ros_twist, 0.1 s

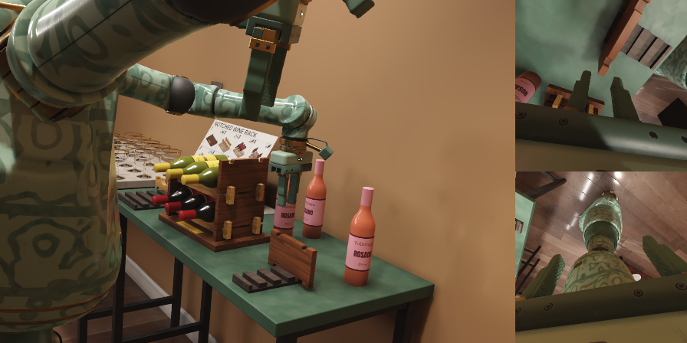R 277 -269 451, -9 12 -99, -48 -88 -6, 110. L 567 280 178, -1 1 -100, -87 -50 0, 30. Base. Camera 69 -852 495, 34 92 -20, 94 -33 9

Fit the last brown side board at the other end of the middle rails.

right_twist: {linear: {x: 0.000, y: 0.000, z: 0.000}, angular: {x: 0.00, y: 0.00, z: 0.00}}
right_gripper: {position: 0.110}
left_twist: {linear: {x: 0.009, y: -0.131, z: -0.092}, angular: {x: 0.01, y: -0.03, z: -0.61}}
left_gripper: {position: 0.030}
cmd_vel: {linear: {x: 0.000, y: 0.000}, angular: {z: 0.00}}
